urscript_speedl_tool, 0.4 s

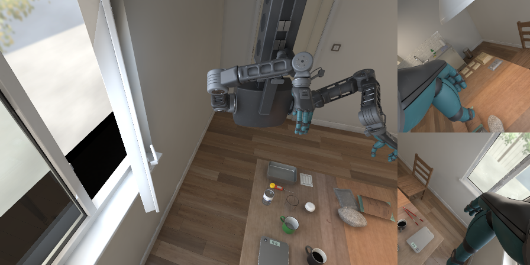R 399 541 671, 0 100 0, -4 0 -100, 96, tips 15 -12 123, 21 106 124, 4 106 125, -13 107 122. L 872 772 693, 12 99 -7, -85 14 52, 48, tips 15 -16 125, 21 -78 125, 4 -79 126, -13 -79 122. Camera 1435, 0 67 75, 100 0 0

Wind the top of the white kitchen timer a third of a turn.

speedl(in_tool([-0.079, 0.002, 0.000, 0.00, 0.00, 0.17]), a=5) # right
rq_move(0) # right
set_thumb([0.000, 0.000, 0.000]) # right
set_index([0.000, 0.000, 0.000]) # right
set_middle([0.000, 0.000, 0.000]) # right
set_ring([0.000, 0.000, 0.000]) # right
speedl(in_tool([0.109, 0.024, -0.004, 0.00, 0.02, 0.17]), a=5) # left
rq_move(129) # left
set_thumb([0.000, 0.000, 0.000]) # left
set_index([0.000, 0.000, 0.000]) # left
set_middle([0.000, 0.000, 0.000]) # left
set_ring([0.000, 0.000, 0.000]) # left
